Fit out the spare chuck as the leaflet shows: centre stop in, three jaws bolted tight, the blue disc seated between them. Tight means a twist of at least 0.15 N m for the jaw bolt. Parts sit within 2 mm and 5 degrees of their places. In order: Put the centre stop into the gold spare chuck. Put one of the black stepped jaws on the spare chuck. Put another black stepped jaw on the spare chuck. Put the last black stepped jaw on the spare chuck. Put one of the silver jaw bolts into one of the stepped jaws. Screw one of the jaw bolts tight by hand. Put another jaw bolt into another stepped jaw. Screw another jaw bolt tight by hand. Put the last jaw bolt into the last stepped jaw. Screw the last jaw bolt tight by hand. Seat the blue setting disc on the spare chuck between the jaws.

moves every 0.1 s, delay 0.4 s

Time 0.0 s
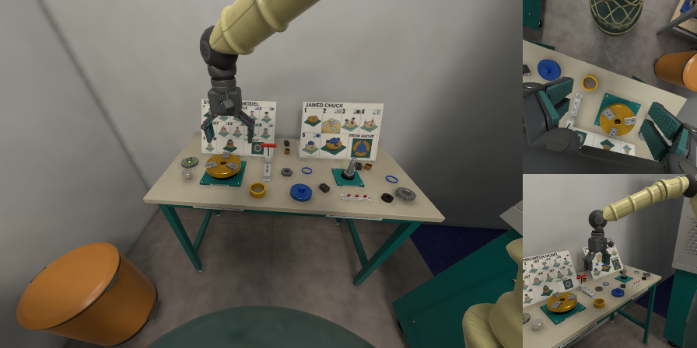C539 R473566374500600500400500504112e556465299

hold
B505500504
B517500512
B532501523
R499503504 B544501533
R498502503 B551502537
B552502538
B547501533
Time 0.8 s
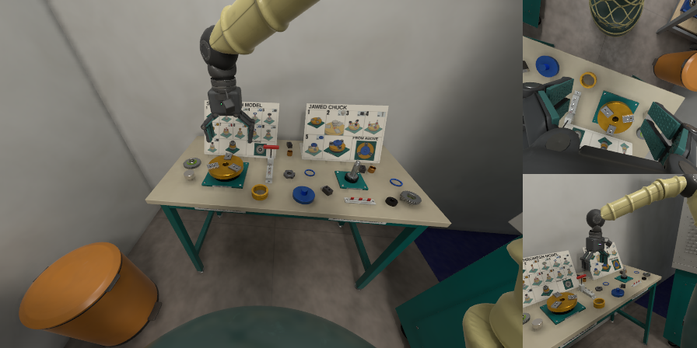C539 R473565375500600500400500504112e557465298

B537501525
B522500516
R501498497
hold
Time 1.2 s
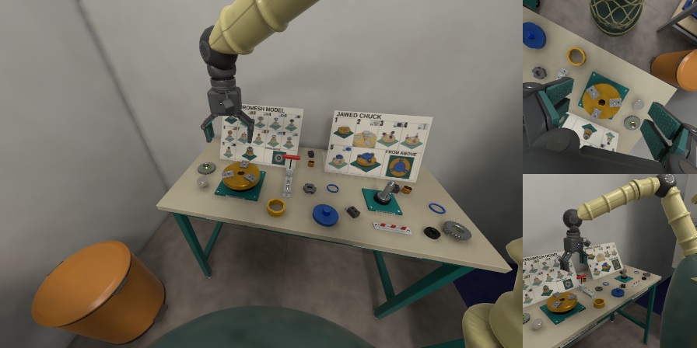C539 R472566374500600500400500504112e557465296

hold
hold
hold
hold
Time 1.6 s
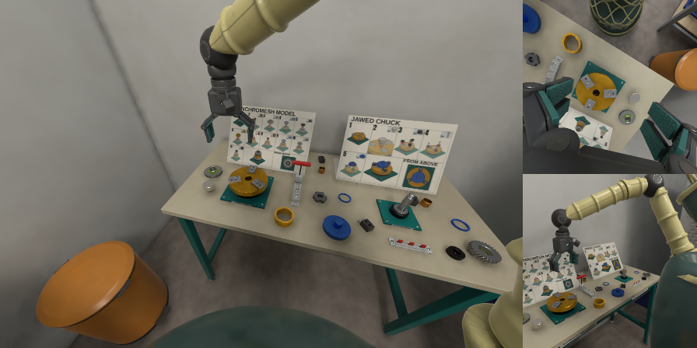C539 R473566374500600500400500504112e556465299

hold
hold
hold
R492509503500500500460
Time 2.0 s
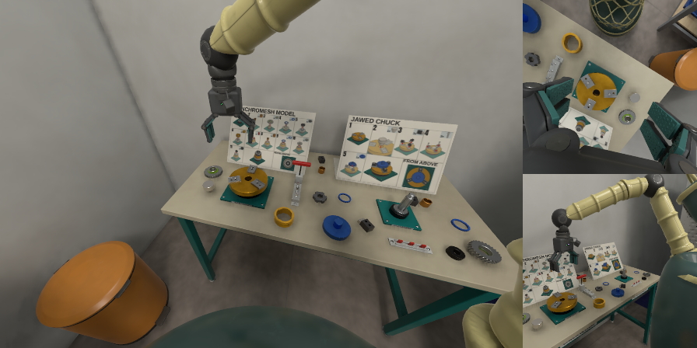C539 R473566374500600500400500504112e556465299

R484519508500500500460
R475530513500500500460
R471535515500500500474
R469537515e469520526
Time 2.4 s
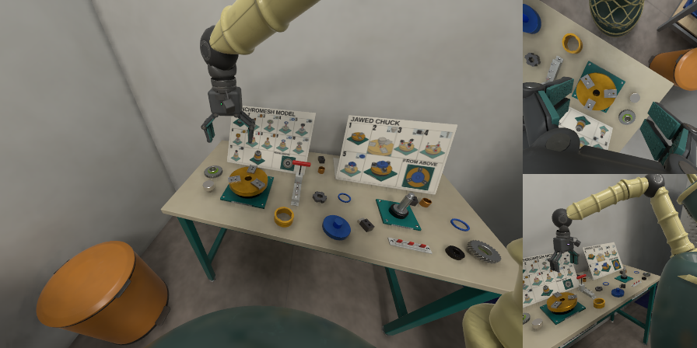C539 R472566375500600500400500504112e556465299

R469537515e469522526
R469539516e469523524
R470539515e469525522
R471539514e470526521
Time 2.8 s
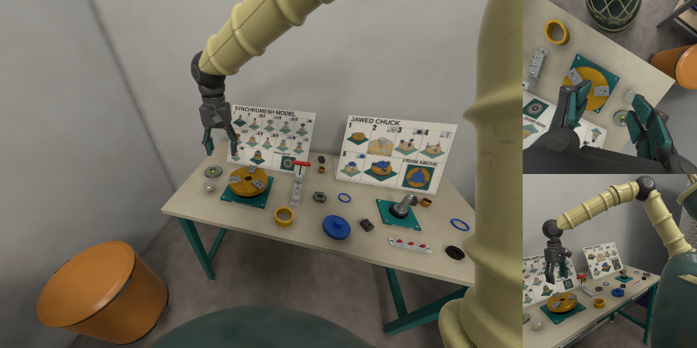C539 R462579380500600499400500504068e546470307

R473540514e471527520
R475543513e472527519
R479543510e476527518
R488535506e484520513
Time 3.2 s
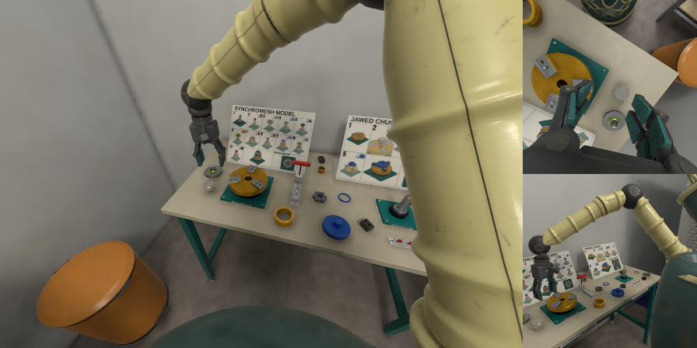C539 R448596387500600499400500504068e532480318

R495525503e491513508
R499513500e496505503
Re499501500
R500500500501500500500
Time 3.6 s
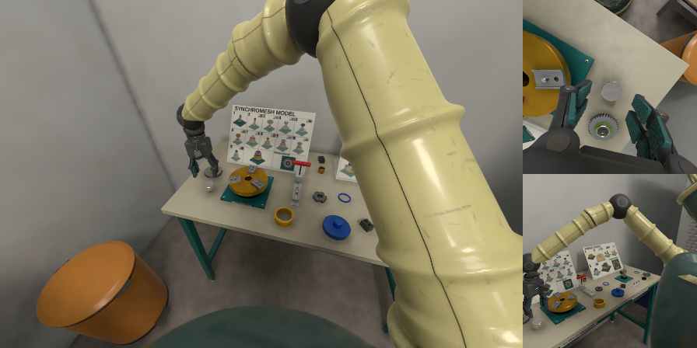C539 R438616392500600499400500504068e519495328

hold
hold
R501511500
R502521500
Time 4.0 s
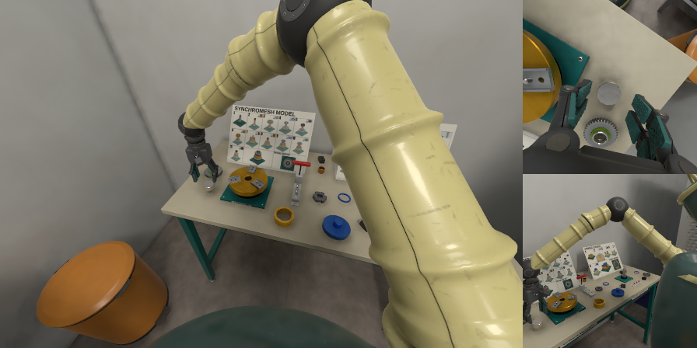C539 R438619392500600500400500504068e517496329

R501524500
R500519500
R500510500
R500503500
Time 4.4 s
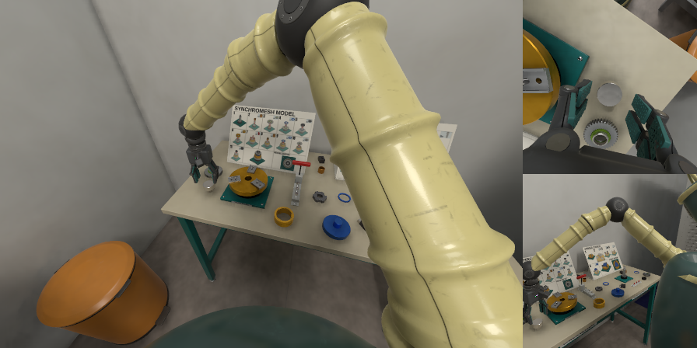C539 R438622392500600500400500504068e517497330

hold
R500500500500500500460
R500500500500500500460
R500500500500500500460
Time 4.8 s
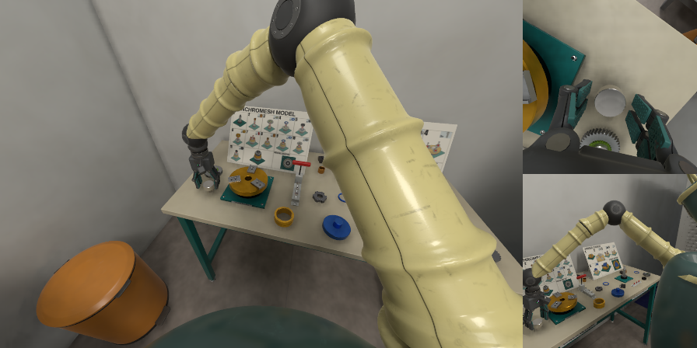C539 R438629392500600500400500504068e515500332

R500500499500500500460
R500500499500500500490
R500500500500500500490
R500500500500500500490e503502503
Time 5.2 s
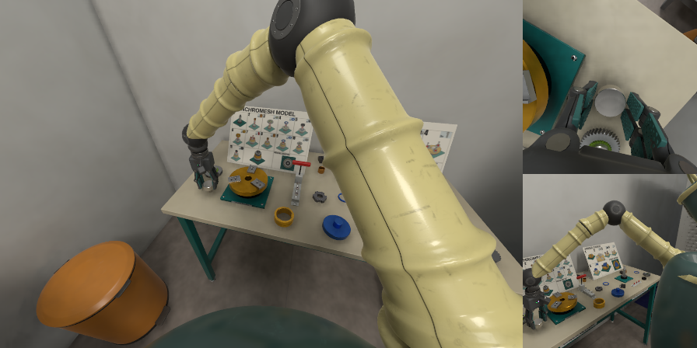C539 R438629392500600500400500504045e515500332

hold
hold
hold
hold
hold
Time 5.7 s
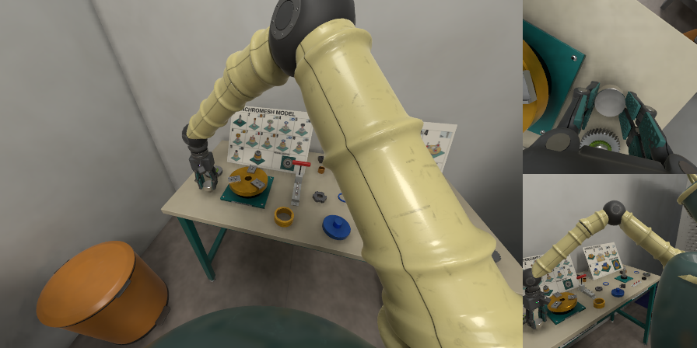C539 R438629392500600500400500504045e515501332

R500489500
R500477500
R502465500500501500500
R505458500500503500500
R512455501500504500500e517478487
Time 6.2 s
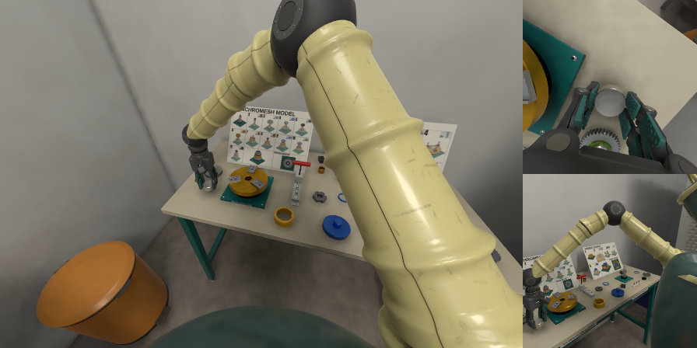C539 R438629392500600500400500504045e515501332

R519456501500505500500e522478487
R529462501500505500500
R536469501499505500500
R542478502499505500500
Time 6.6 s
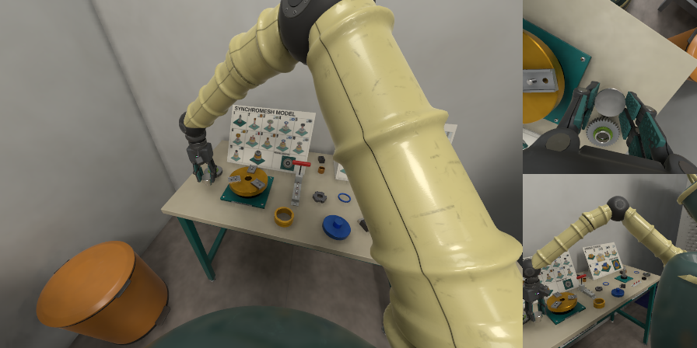C539 R439616392500600500400500506045e518494328

R546486503500505500500
R548492503500504500500e534488494
R548497503500504499500e533492496
R545506503500505499500
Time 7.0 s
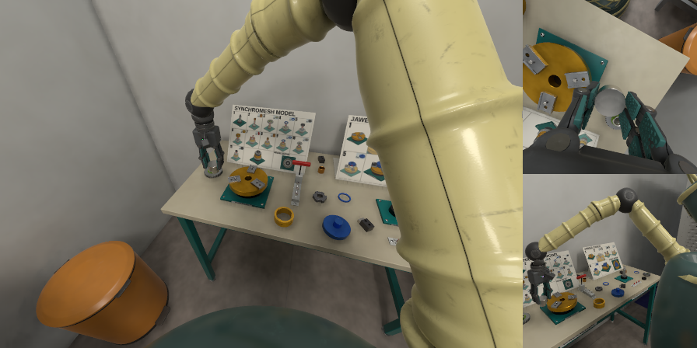C539 R453599393500600500401500514045e533483321

R538515502499505500500
R523519501
R509518500500502499500
R502510500
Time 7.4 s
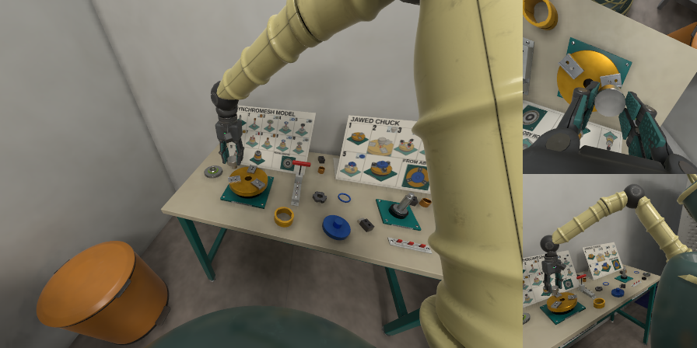C539 R471597394500600500402500519045e544479319

hold
hold
hold
hold
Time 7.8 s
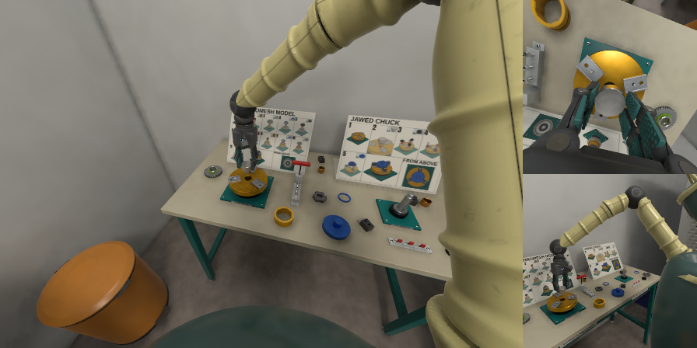C539 R482605394500600499403500525045e548480320

hold
hold
hold
hold
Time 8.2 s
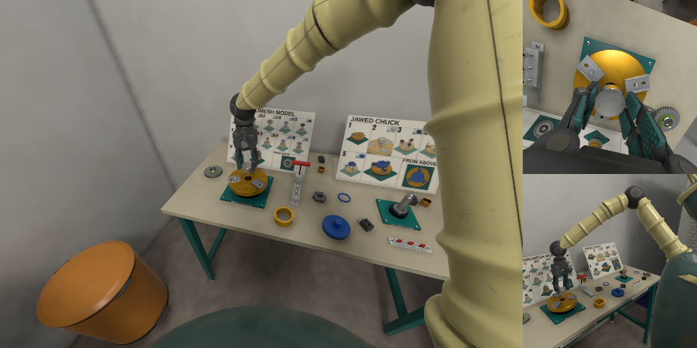C539 R482605395500600500403500525045e548480320

R500504500500500501500
R500510500
R500513501
R500511501
R500509500
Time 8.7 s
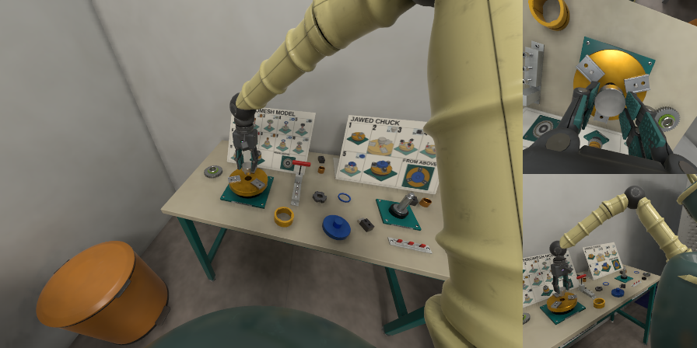C539 R482605395500600500403500525045e548480320

R500506499
R500505499e501503504
R500505500
R500506500
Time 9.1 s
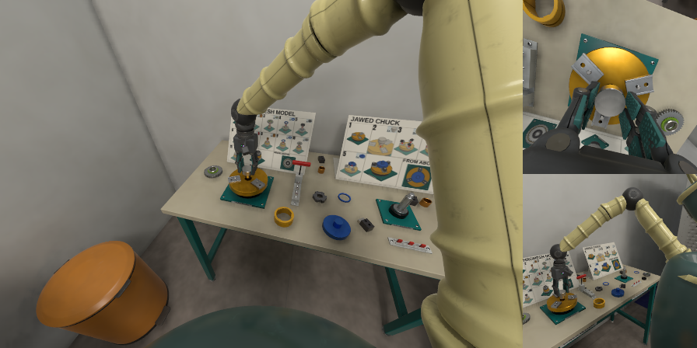C539 R482610395499600500403500525045e547482322

R499506500
R499506500
R500506499
R500506499
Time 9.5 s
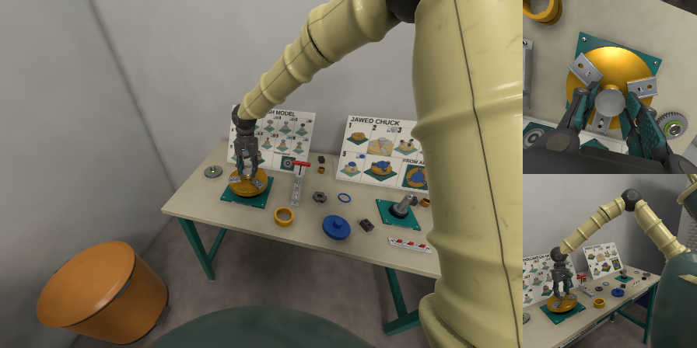C539 R483614395500600500403500525045e547484324

R500505500
hold
R500502500
hold
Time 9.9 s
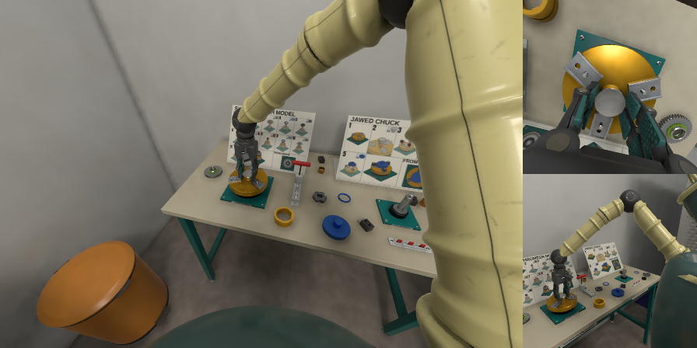C539 R482617395500600500403500525045e546485325

hold
R500502500500500500513
R500501500
hold
R500500500
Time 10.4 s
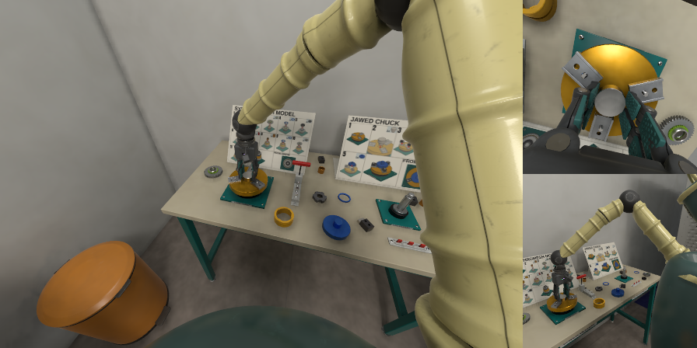C539 R482618395500600500403500525045e546485326

hold
hold
R500489499
R502478498500502500488
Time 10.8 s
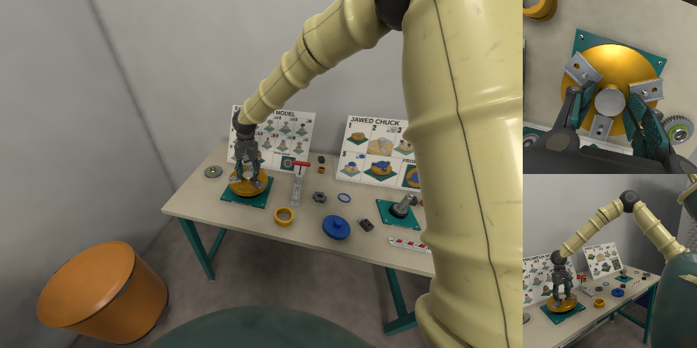C539 R482618395500600500403500525058e546485326

R512472494501510500500
R525475488500520500500e512478475
R536484483500529501500e512477473
R543494481500533500500e508477472
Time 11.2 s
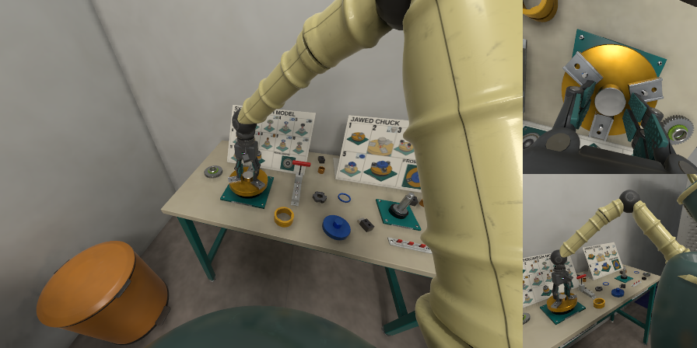C539 R483617395500600500403500525058e546484324

R546499479499532500500
R548502477499531500500
R550503477499530500500
R550503477500529499500
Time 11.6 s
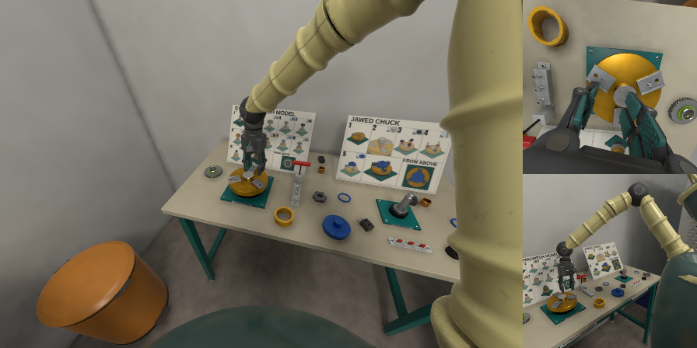C539 R492607390499600500414499551046e550475314

R549503477500528499500e505487477
R548503477499528499500
R549503477499528500500
R549503477499529500500
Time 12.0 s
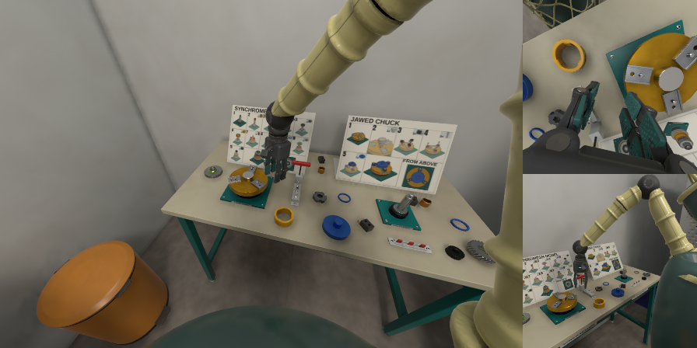C539 R513607381499600500447499585046e553467303

R549502477499529499500e503491483
R549503478499528499500e503493485
R549503478500528499500e503494486
R549503477500529499500
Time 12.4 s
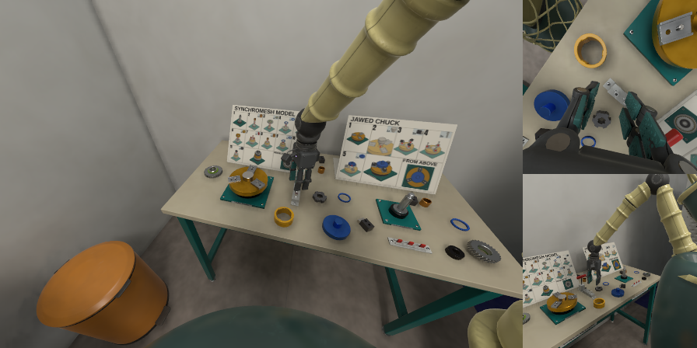C539 R534609371499600500487499599046e556461293

R548503477499529499500
R548505477499530499500
R547507479499532499500
R545509480499534499500e501501503
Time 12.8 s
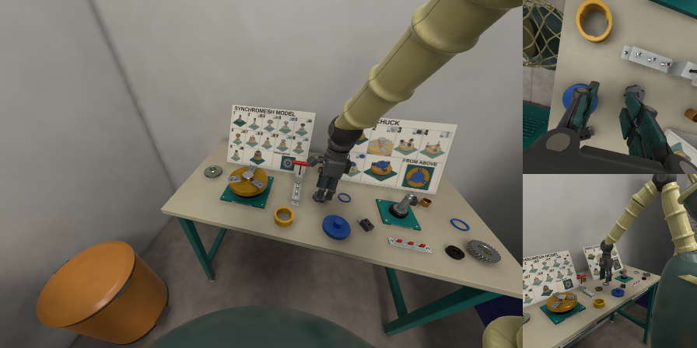C539 R556610361499600500530500595046e559458286

R541514481500532499500
R536520483500528499500
R524523489499520499500
R511523496499513499500
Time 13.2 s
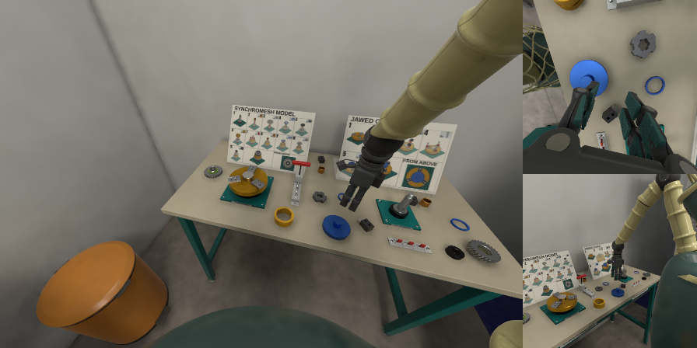C539 R577612351499600500570501571046e560457283

R503514499
R500504499
hold
R500500500
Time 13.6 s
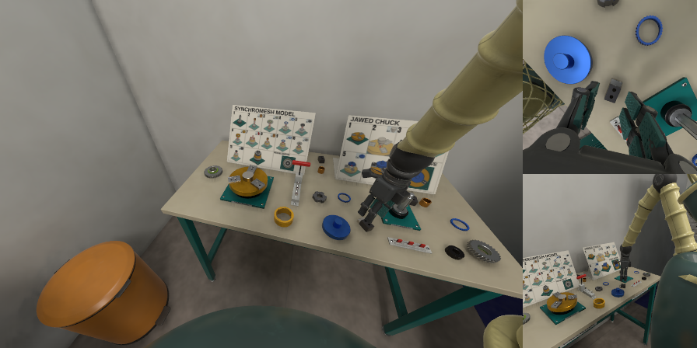C539 R592620344499600500593501537046e564460288

hold
hold
hold
R499499500500501500500
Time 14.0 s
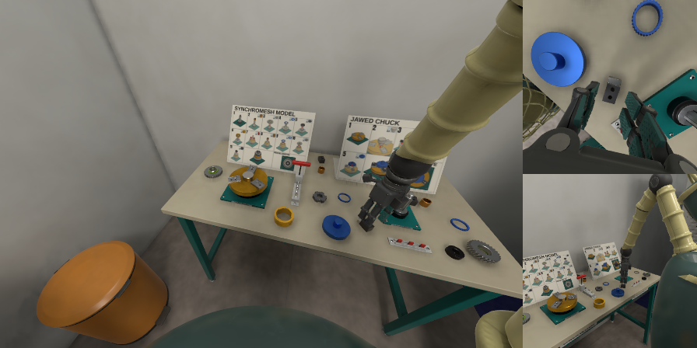C539 R593624344499600500595501532046e564461292

R499504500
R500512501500500500500
R500518501
R500519500
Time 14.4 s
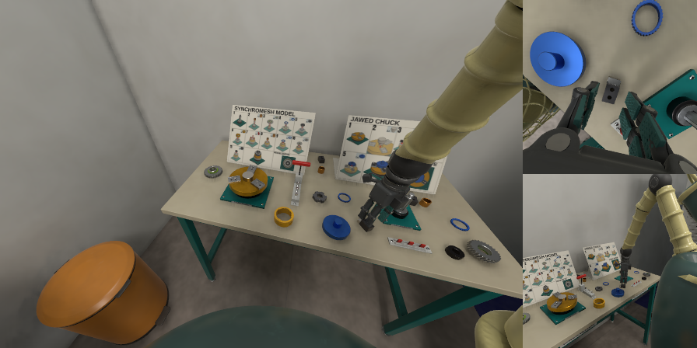C539 R593624344499600500595501532046e564462292

R500516500
R500512500
R500509500
hold
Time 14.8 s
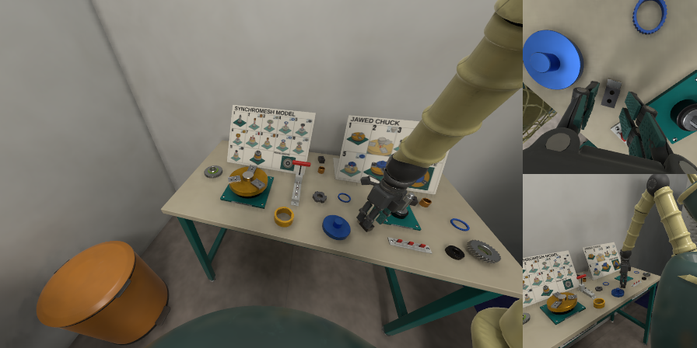C539 R593628344499600500595501532046e566464296

hold
R499499499500500500460
R500500499500500500460
R500500500500500500460
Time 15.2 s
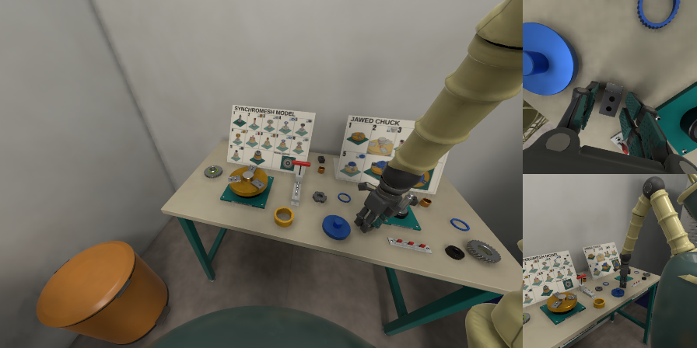C539 R593634344499600500595501532046e568467301

R500500500500500500470
hold
hold
hold
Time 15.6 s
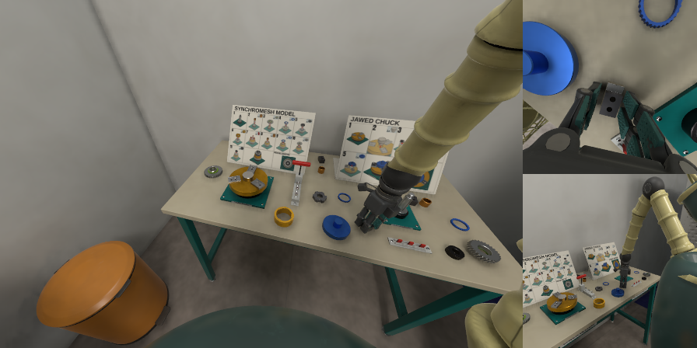C539 R593634344499600500595501532030e569467301

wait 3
R500489500
R498477501e491488481
R490467503500498500500
R480463507500496500500
R469467512500494499500
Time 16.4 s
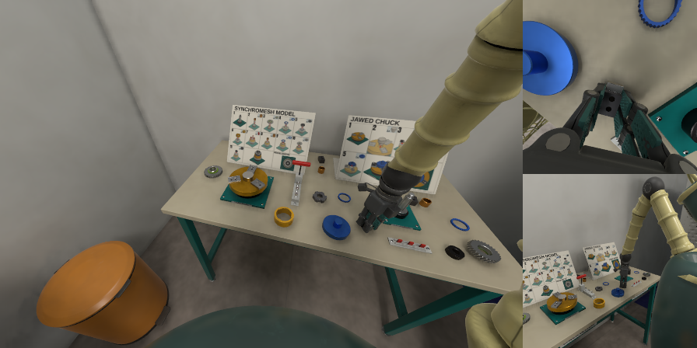C539 R593634344499600500595501532026e569467301

R459473516500494500500
R454480518500493500500e471494489
R453484519500493501500e475497492
R453487519500494501500e474499495
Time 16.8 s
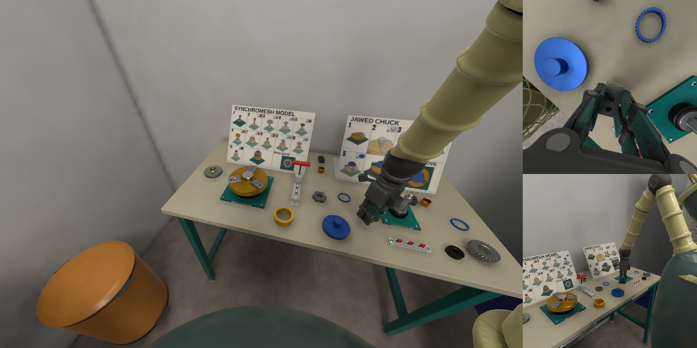C539 R589622346499600500594501535026e561461292

R451488519500494501500e474501496
R450489520501494501500e475502497
R451491519501495501500e476503498
R451491519500495501500e477503500
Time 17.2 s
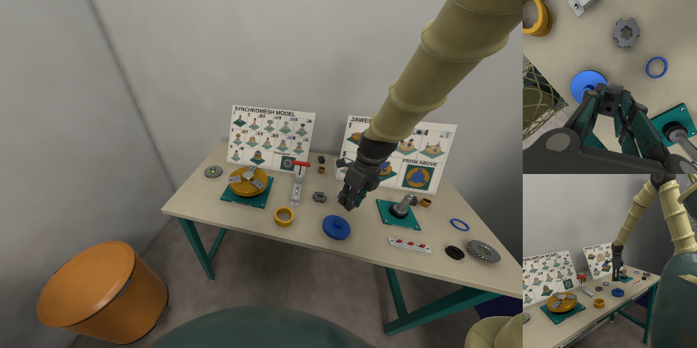C539 R570613353500600500590500544026e546458286

R451490520500494501500e477504500
R450490520500494501500e477505500
R450490519501495501500e488504502
R451491519501495501500e496503505
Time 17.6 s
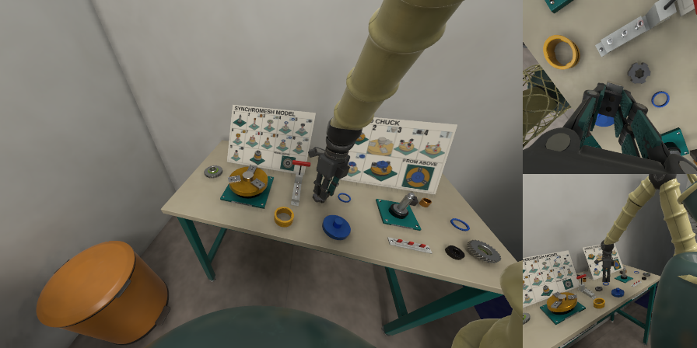C539 R550608361500600500586500551026e533459285

R452491519500494501500e492505506
R451493520500494500500e494507510
R450496520500493500500e497507514
R453503519501493501500e500510520
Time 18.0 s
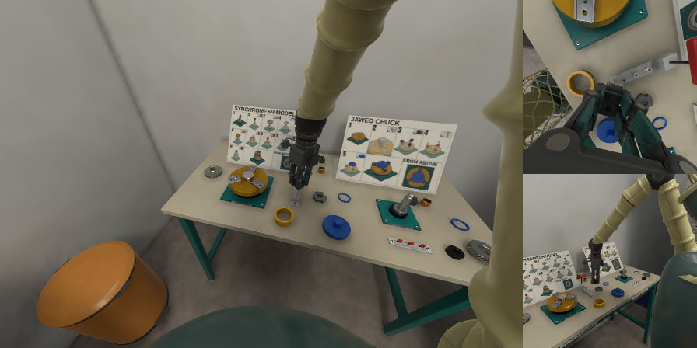C539 R528604369500600500581500558026e524461285

R457510517501494501500e503512524
R471517512500495501500e507512525
R487519506500497501500e511509522
R497513501e511505513
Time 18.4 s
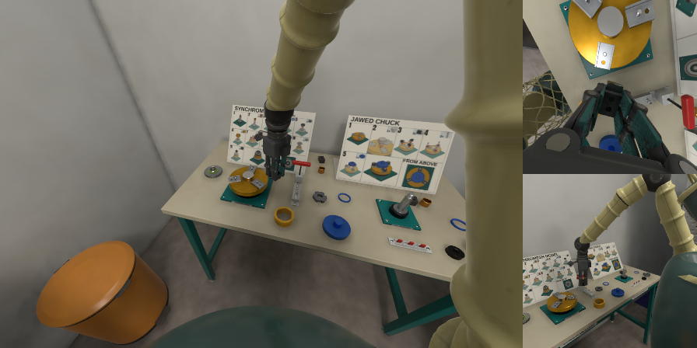C539 R507601378501600500575500566026e520464289

hold
hold
hold
hold
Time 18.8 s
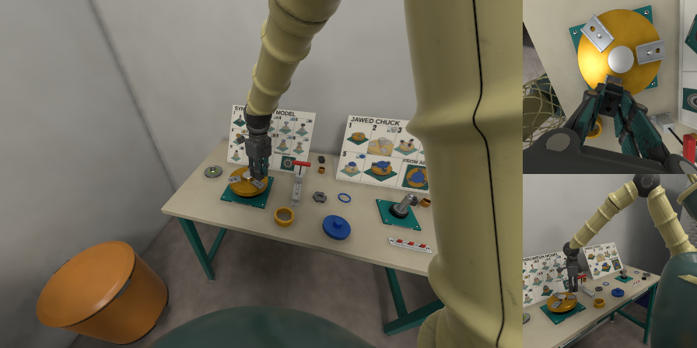C539 R494608383500600499571500571026e522469299

hold
R500499500
hold
hold
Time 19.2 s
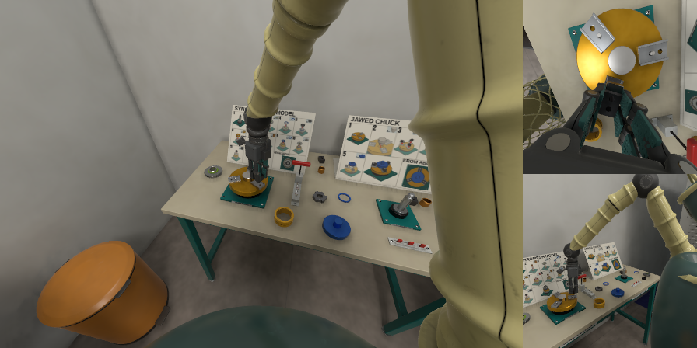C539 R494609383500600500571500571026e523469300

R500505500
R500510500
R500510500
R500507501501500500500
R500506500
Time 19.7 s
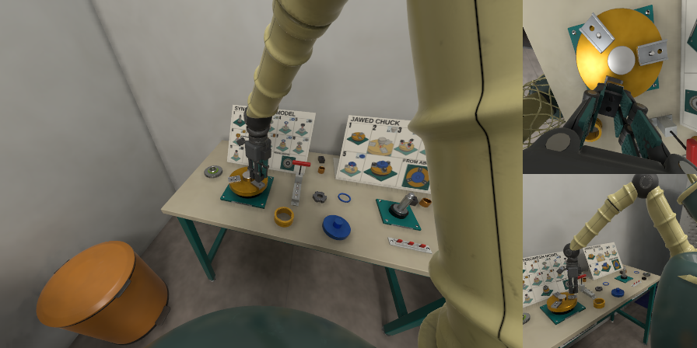C539 R494609383500600500571500571026e523469300

R499506499
R499506500
R500505500
R500507500
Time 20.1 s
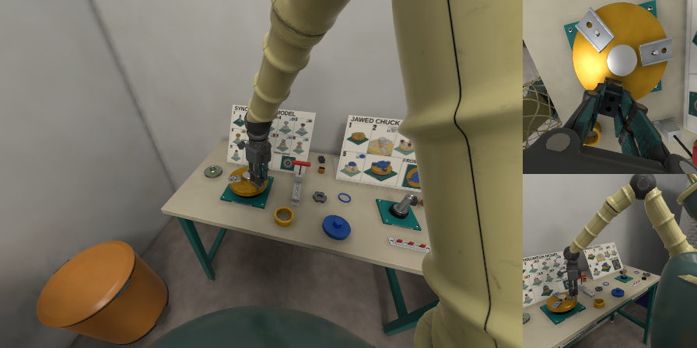C539 R494613383500600500571500571026e522471302

R500505500
hold
R499502500
hold
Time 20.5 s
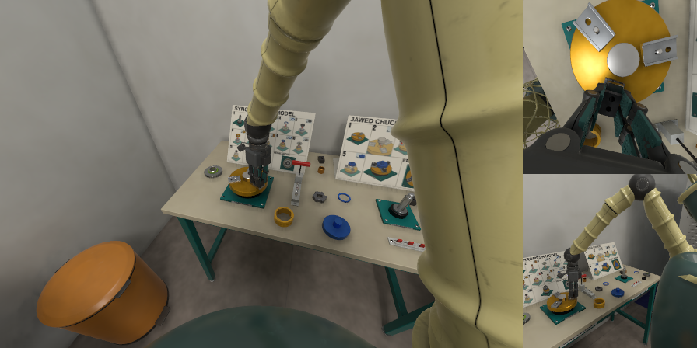C539 R494616383500600501571500571026e521472304

hold
R499501500500500500514
hold
R500500500
hold
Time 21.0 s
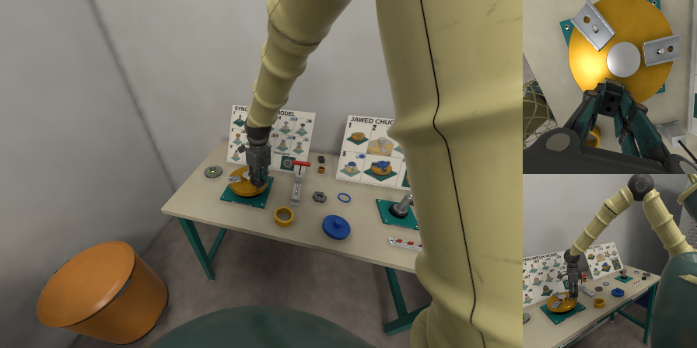C539 R494617383500600500571500571026e521472304

R500498500
hold
hold
R500500499
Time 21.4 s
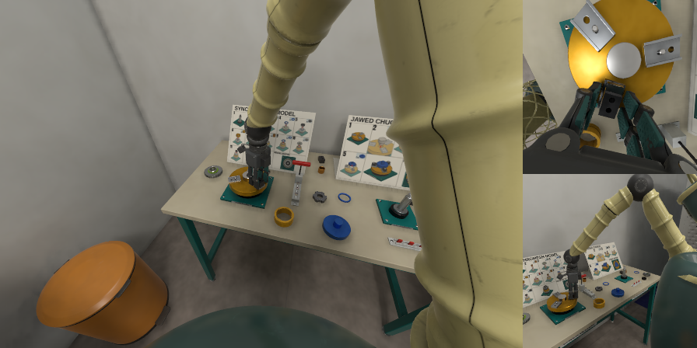C539 R494617383500600500570500571040e521472304

R500498499
R500487500
R501474500500498500506e510489488
R507463500500491500500e522485485
R517460502500483500500e533484486
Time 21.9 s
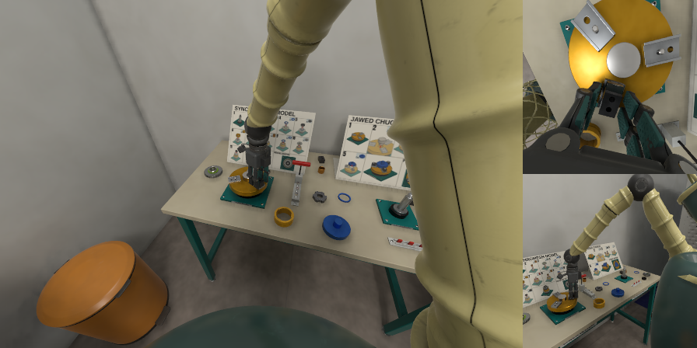C539 R494617383500600500571500571040e521472304

R531466505500477500500e546486492
R543475507500474500500e555491499
R550485508499473500500e558496503
R552492508499473499500e557501504
